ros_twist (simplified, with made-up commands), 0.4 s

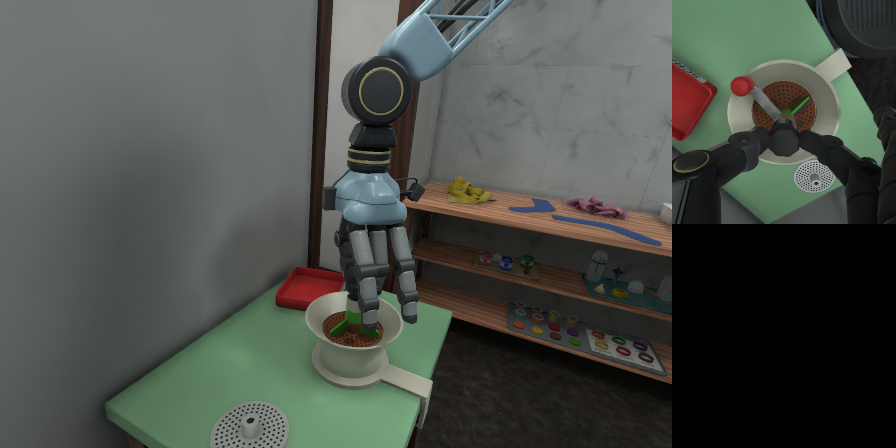R 570 268 956, 0 -1 -100, -96 27 0, 25, tips 0 -25 175, 30 98 176, 0 23 177, -30 95 176. Base. Camera 220 613 1216, 73 -60 -33, -62 -78 6

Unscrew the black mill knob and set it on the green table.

twist: {linear: {x: -0.001, y: 0.001, z: 0.000}, angular: {x: 0.00, y: 0.01, z: 0.85}}
gripper: {position: 0.010}
thumb: {thumb_x: 0.000, thumb_y: 0.000, thumb_z: 0.000}
index: {index_x: 0.000, index_y: 0.000, index_z: 0.000}
middle: {middle_x: 0.000, middle_y: 0.000, middle_z: 0.000}
ring: {ring_x: 0.000, ring_y: 0.000, ring_z: 0.000}
cmd_vel: {linear: {x: 0.000, y: 0.000}, angular: {z: 0.000}}
